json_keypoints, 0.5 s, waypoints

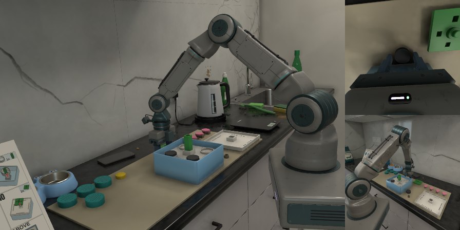R 561 -184 30, -1 0 -100, -42 -91 0, 56. Base. Camera 260 975 506, 21 -95 -25, -98 -20 -7
{"arm": {"points": [562.2, -184.2, 149.7, 577.3, -149.2, 29.7, 545.5, -218.4, 29.6]}, "base": [0.0, 0.0, 0.000]}

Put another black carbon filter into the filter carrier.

{"arm": {"points": [562.1, -184.3, 149.5, 572.0, -160.7, 29.5, 550.6, -207.1, 29.5]}}
